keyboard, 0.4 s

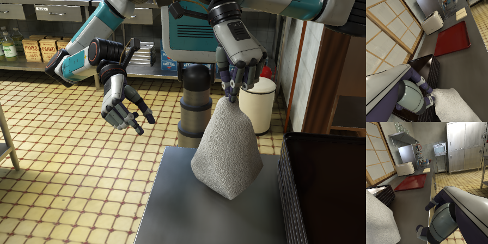R -86 384 638, 70 64 -32, -37 -6 -93, 19, tips 15 21 122, 15 74 123, 6 36 87, -9 32 79, -18 32 71. L 97 283 583, 0 100 0, -49 0 87, 0, tips 14 -39 122, 21 -55 121, 6 -34 79, -9 -30 71, -17 -31 63. Camera 1321, 0 51 86, 100 0 0

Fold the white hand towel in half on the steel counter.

L> r29 w2 q15
